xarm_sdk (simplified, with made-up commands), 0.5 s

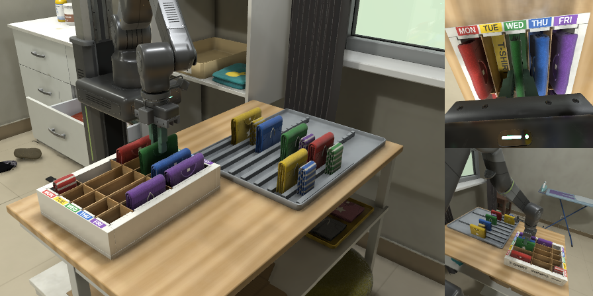R 520 -285 119, -1 0 -100, 100 6 -1, 15. Base. Camera 1324 -944 638, -59 66 -45, 74 67 1
arm.set_servo_cartesian([520.0, -285.4, 119.1, -179.7, -0.2, 93.2])
arm.set_gripper_position(119)
base.move(0.0, 0.0, 0.0)

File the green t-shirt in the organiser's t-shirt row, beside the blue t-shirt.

arm.set_servo_cartesian([520.2, -285.9, 91.9, -180.2, 0.0, 93.2])
arm.set_gripper_position(266)
base.move(0.0, -0.1, 0.0)
